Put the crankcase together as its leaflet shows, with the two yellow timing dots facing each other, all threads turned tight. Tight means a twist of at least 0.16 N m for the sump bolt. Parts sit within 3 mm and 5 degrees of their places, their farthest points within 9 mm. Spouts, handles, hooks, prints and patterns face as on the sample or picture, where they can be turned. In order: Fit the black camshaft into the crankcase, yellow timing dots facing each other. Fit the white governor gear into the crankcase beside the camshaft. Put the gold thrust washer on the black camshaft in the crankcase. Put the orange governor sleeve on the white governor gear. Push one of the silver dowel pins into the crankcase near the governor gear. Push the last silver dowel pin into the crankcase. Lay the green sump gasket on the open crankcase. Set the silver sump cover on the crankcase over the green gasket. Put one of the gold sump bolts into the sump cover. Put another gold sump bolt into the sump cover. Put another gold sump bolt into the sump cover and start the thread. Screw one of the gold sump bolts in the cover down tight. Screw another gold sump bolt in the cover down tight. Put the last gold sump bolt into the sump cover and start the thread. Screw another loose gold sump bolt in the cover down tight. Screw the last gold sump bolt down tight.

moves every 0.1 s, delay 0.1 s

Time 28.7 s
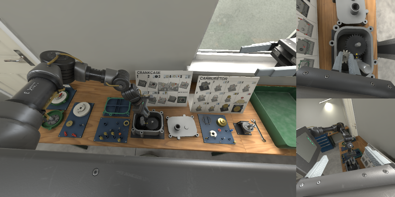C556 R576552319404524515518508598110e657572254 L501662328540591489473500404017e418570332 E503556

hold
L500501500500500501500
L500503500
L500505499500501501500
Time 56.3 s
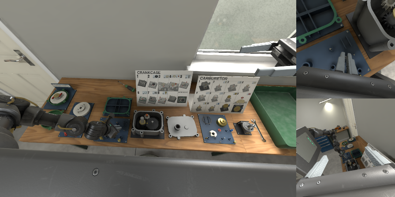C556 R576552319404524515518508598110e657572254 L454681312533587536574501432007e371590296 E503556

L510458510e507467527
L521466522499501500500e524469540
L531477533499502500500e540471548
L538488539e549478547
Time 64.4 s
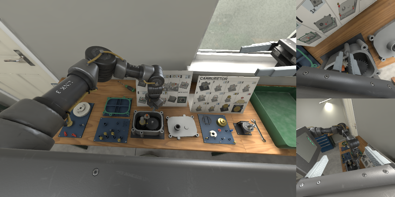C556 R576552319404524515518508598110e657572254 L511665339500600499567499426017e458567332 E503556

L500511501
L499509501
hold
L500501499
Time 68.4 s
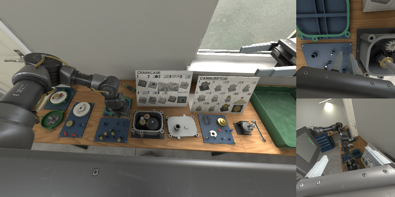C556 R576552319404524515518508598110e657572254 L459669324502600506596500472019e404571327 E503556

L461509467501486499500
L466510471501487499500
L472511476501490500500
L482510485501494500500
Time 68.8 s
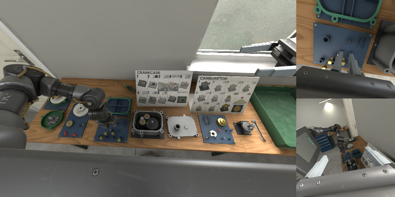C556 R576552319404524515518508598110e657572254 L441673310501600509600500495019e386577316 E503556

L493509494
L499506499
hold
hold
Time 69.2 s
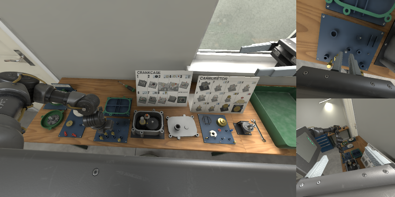C556 R576552319404524515518508598110e657572254 L438676307501599510600500498019e383579314 E503556

hold
L500507501
L500514501500499500500
L500517501
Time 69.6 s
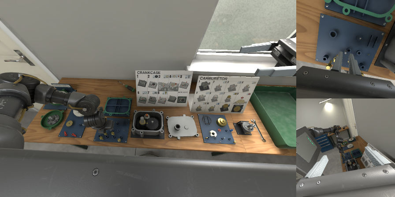C556 R576552319404524515518508598110e657572254 L438679308500600510600500499019e383581313 E503556

L500516501
L500513501
L500509501
hold
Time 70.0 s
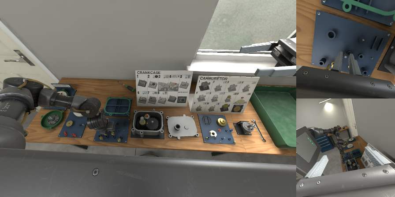C556 R576552319404524515518508598110e657572254 L438684308500599510600500499019e384584312 E503556

hold
hold
L500500500500500500481
hold
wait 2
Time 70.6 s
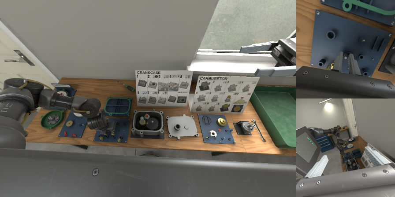C556 R576552319404524515518508598110e657572254 L438685308500599510600500499008e384585312 E503556

hold
hold
L500494500e501493504
L500484500
L501472500500501500500
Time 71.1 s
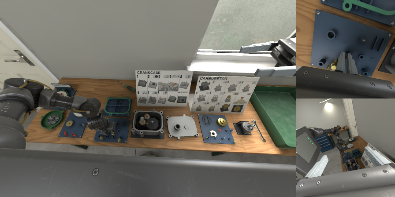C556 R576552319404524515518508598110e657572254 L438683308501599510600500499007e384582313 E503556

L503462499500502501500
L509460498500506501500
L519466497500512501500
L526477497500517500500
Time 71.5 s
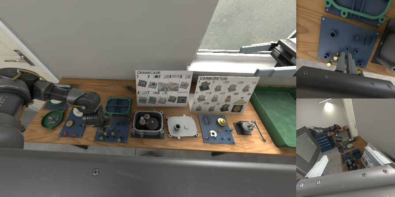C556 R576553319404524515518508598110e657572254 L440670308501599510600500495007e386575317 E503556

L529487496499519500500
L530494496499520500500
L530497496500520500500e534499516
L529499496500519500500
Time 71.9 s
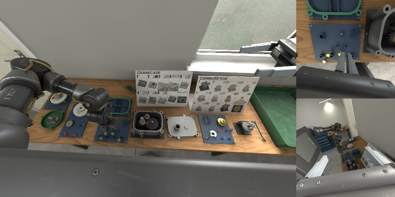C556 R576553319404524515518508598110e657572254 L453663306503600509594500466007e401572326 E503556

L529499495500519500500
L529499495500519500500
L528499496500520500500
L529499495500520499500
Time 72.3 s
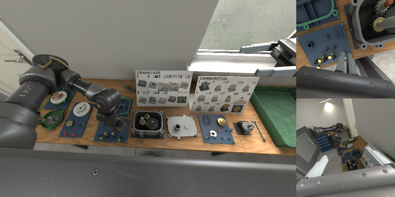C556 R576553319404524515518508598110e657572254 L463663304505600508583500444007e412573330 E503556

L529499495500519499500e530497507
L529499495500519500500e535490509
L529499496500519500500e535489507
L529499496500519500500
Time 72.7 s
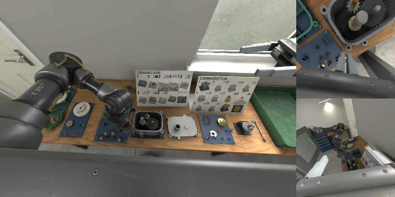C556 R576553319404524515518508598110e657572254 L477663302508599506561500421007e429571333 E503556

L529499496500520500500
L527500495500518500500
L523502496500516499500
L517504497500512499500
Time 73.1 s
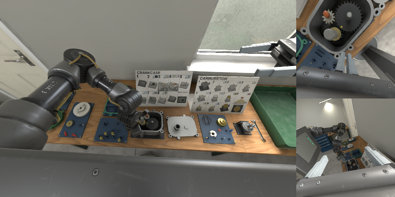C556 R576553319404524515518508598110e657572254 L488663300509600504537500407007e439571333 E503556

L508507499
L502507499500502500500
hold
hold
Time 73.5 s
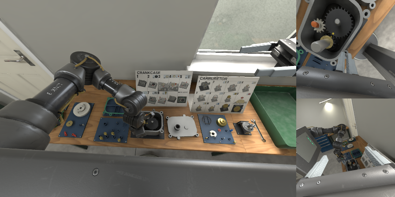C556 R576553319404524515518508598110e657572254 L492665300510599503530500404007e441573333 E503556

hold
hold
L500501501
L500503501
L500505500
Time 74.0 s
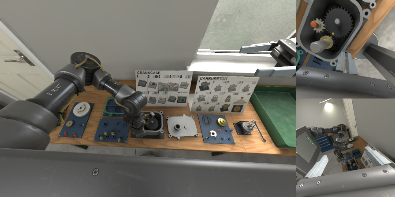C556 R576553319404524515518508598110e657572254 L492666300510599503529500404007e441574333 E503556

L500506500
L500506499
L500506499
L499507500
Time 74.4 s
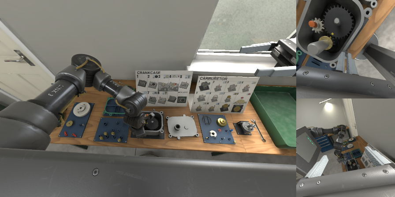C556 R576553319404524515518508598110e657572254 L492667300510599503529500404007e440575333 E503556

L499508500
L499510500
L499511500
L499512500
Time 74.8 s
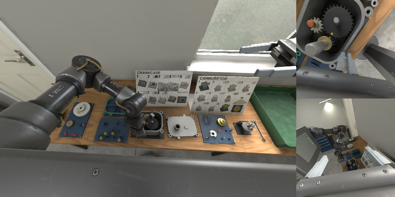C556 R576553319404524515518508598110e657572254 L492669300510599503529500404007e440577333 E503556

L499499500
hold
hold
hold
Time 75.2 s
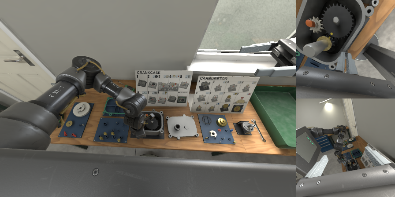C556 R576553319404524515518508598110e657572254 L492669299510599503529499404007e440577331 E503556

hold
hold
L500500500
hold
hold
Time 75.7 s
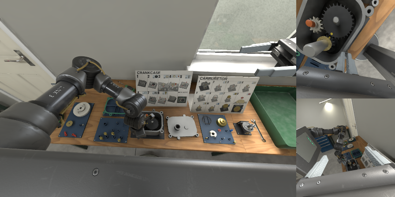C556 R576553319404524515518508598110e657572254 L492670300510599503529500404007e440577332 E503556

hold
L500500500500500500510
hold
hold
hold
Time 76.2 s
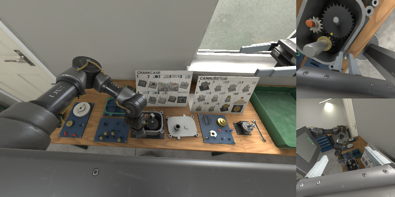C556 R576553319404524515518508598110e657572254 L492670300510599503529500404017e440577332 E503556

L499497499
L499491500
L500486499499500502500
L501488496498500505500
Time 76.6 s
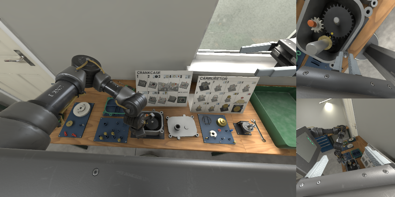C556 R576553319404524515518508598110e657572254 L492666300509600502529500404017e441574333 E503556

L501493493498500507500
L501498493499499507500
L500502495499499505500
L499507497499500503500
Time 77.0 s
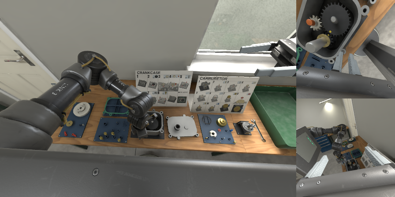C556 R576553319404524515518508598110e657572254 L492665297500600500530500405017e449572333 E503556

L499509499
L499509500
L499509500
hold
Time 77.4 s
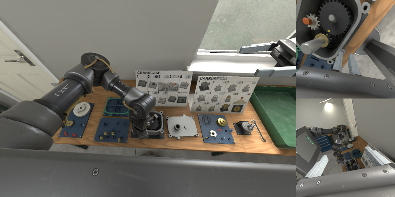C556 R576553319404524515518508598110e657572255 L492667298499600501530501405017e450574333 E503556

hold
L498508500
hold
hold
L498510500
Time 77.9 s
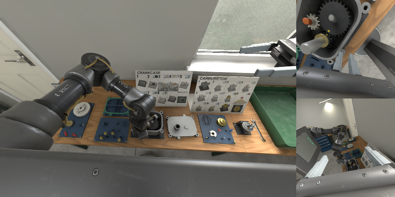C556 R576553319404524515518508598110e657572255 L492667298499600501530501405017e450574333 E503556

L498512500
L498513500
L498515500
L498516500
hold
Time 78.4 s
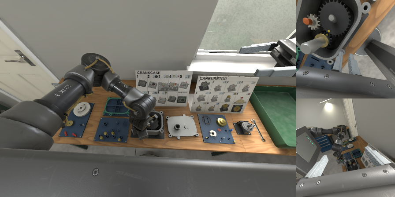C556 R576553319404524516518508598110e657572255 L492667298499600502530502405017e450574333 E503556

hold
L498508500
L498501500
L498496503
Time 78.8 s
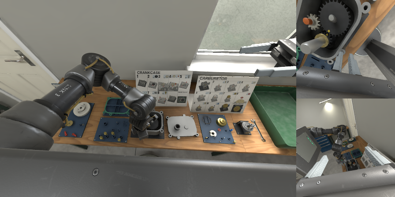C556 R576553319404524516518508598110e657572255 L492667298499600502530502405017e450574332 E503556

L497493507
L498498507
L498506505
L499510502
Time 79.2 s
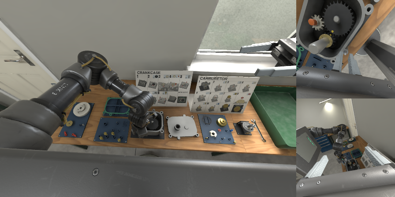C556 R576552319404524515518508598110e657572254 L491666300499600500530500405017e447573333 E503556

L500509502
L500506501
hold
hold
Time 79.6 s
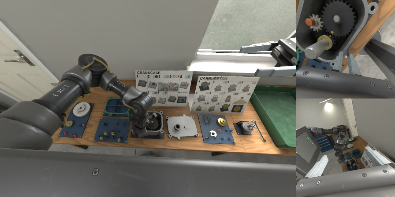C556 R576553319404524515518508598110e657572254 L491669300499600500530500405017e447575332 E503556

L500500499
hold
L500500500500500500483
hold
hold
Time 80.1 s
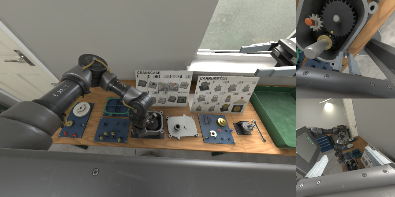C556 R576553319404524515518508598110e657572254 L491669300499600500530500405017e447575332 E503556

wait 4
L500499500
hold
hold
L500499500500500500531
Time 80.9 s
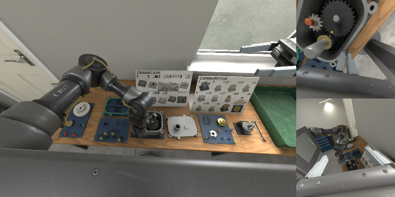C556 R576553319404524515518508598110e657572254 L491669300499600500530500405007e447575332 E503556

hold
hold
hold
L499500500
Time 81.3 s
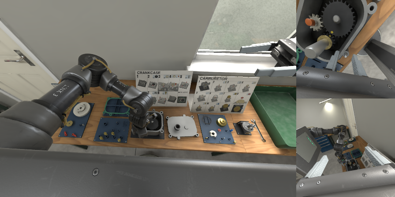C556 R576553319404524515518508598110e657572254 L491668300499600500530500405038e447575332 E503556

hold
L499495501
L497487502500500499500
L489484510501502497500
L477489523501504495500
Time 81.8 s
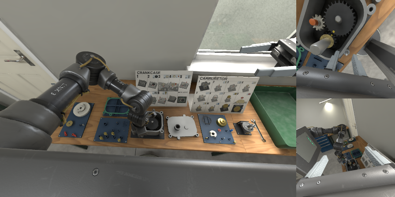C556 R576553319404524515518508598110e657572254 L489664302501600500529500404038e443571333 E503556

L466496532501505492500
L461500537501505491500e422494493
L461503538501506491500e423495487
L463503539501506491500e428496481
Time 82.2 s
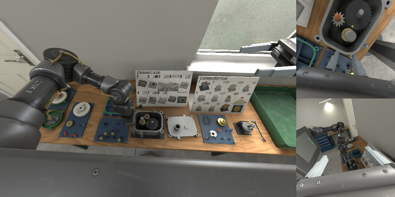C556 R576552319404524515518508598110e658572254 L475664316513599501521498402038e414568331 E503556

L466503540501506491500e437497478
L468503543501506491500e446498477
L470504544502506490500e460498480
L473504547502506490500
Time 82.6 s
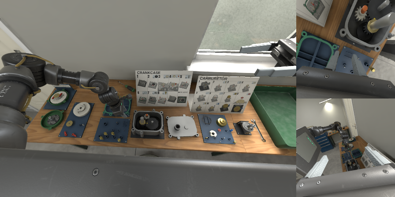C556 R576552319404524515518508598110e657572254 L461665334526597501513497401038e391567322 E503556

L477503549502507490500
L481503551501507491500
L484502552502506491500
L486502552502506491500
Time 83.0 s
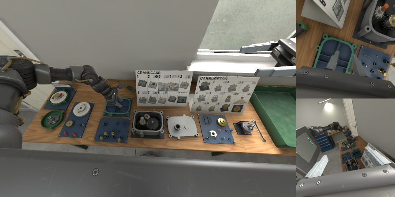C556 R576552319404524516518508598110e657572254 L454666352537593499504498400038e387567320 E503556

L488507550501506491500
L492515549501505491500
L498524538501504493500
L505530521
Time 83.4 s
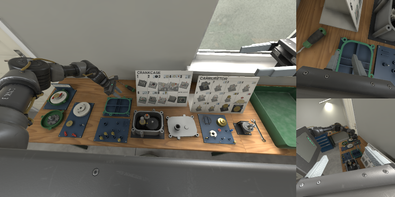C556 R576552319404524516518508598110e657572254 L449670373549587497496499400038e396571324 E503556

L509529506
L507519500
L503510499
L501504499
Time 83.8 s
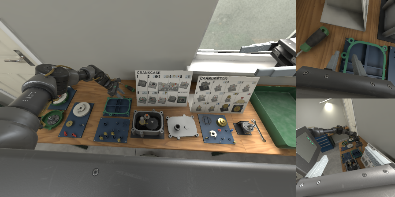C556 R576552319404524515518508598110e657572254 L452680376550586497495499400038e407581326 E503556

hold
hold
hold
L502505500501500500500
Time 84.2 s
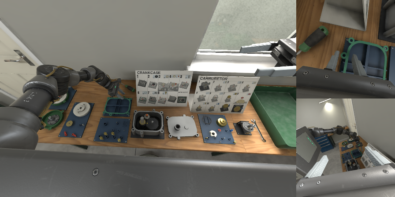C556 R576552319404524515518508598110e657572254 L452681376550586497495499400038e407581326 E503556

L503510500
L504510500501500499500
L503507501
hold
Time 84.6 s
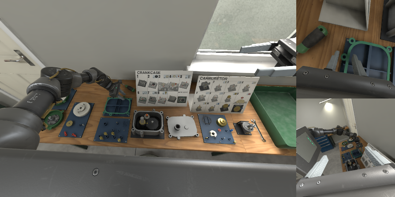C556 R576552319404524515518508598110e657572254 L454684376551586498495501400038e409584325 E503556

hold
hold
L500500500500500500479
hold
hold
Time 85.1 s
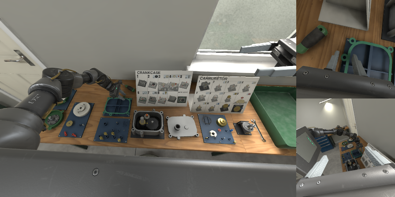C556 R576552319404524515518508598110e657572254 L454685376551586498495501400036e410585325 E503556

hold
hold
hold
L500498500
L500490499
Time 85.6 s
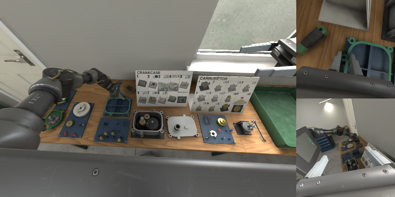C556 R576552319404524515518508598110e657572254 L454685376551586498495501400024e410585325 E503556

L500479500
L499467500
L500457500
L500453499
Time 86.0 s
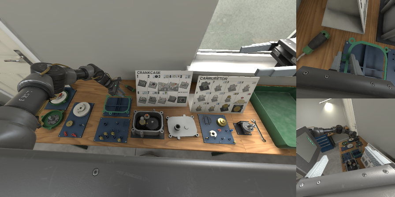C556 R576552319404524515518508598110e657572254 L454672376551586499495501400024e402575326 E503556

L501453499
L505454497
L511456493499500500500
L523465485499500501500
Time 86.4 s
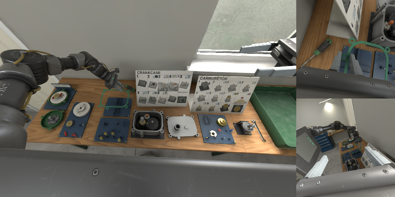C556 R576552319404524515518508598110e657572254 L456653374551586498495501400024e395562325 E503556

L534475478499500502500
L543488473
L547496471499501501500
L547501470499500502500
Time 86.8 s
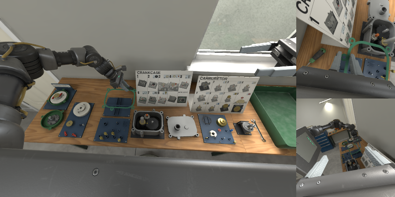C556 R576552319404524515518508598110e657572254 L470646366549587498495500400024e395559326 E503556

L547501470499500502500
L546501470
L547501469499501501500
L547501469499500502500
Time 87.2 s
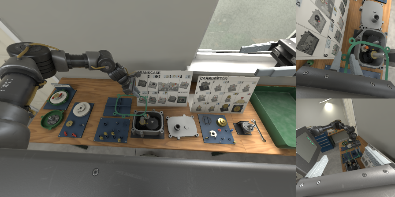C556 R576552319404524515518508598110e657572254 L492647352546588496495499400024e407562330 E503556

L547503470499500502500e537503510
L545509472
L540517474499500501500
L526527482
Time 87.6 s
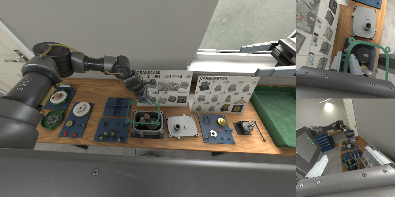C556 R576552319404524515518508598110e657572254 L510650340544590495495497400024e422565333 E503556

L511532493500500501500
L502526499
L499515500
L499507500
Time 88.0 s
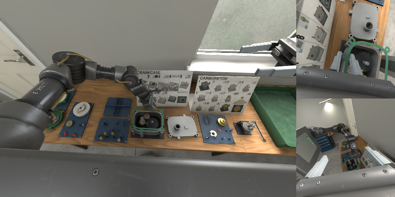C556 R576552319404524515518508598110e657572254 L513660338543590495495497400024e427572333 E503556

hold
hold
hold
hold
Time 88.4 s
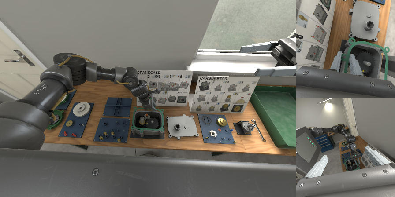C556 R576552319404524515518508598110e657572254 L513661338543590495495497400024e427573333 E503556

L499500500499500498500
L499501500497500496500
L499503500496500495500
L499504500497500496500
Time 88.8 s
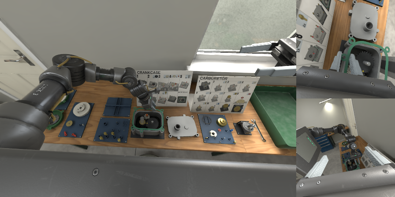C556 R576552319404524515518508598110e657572254 L513662338547588493495494400024e426574332 E503556

L499505500499500497500
L500506500
L500506499
L500506499
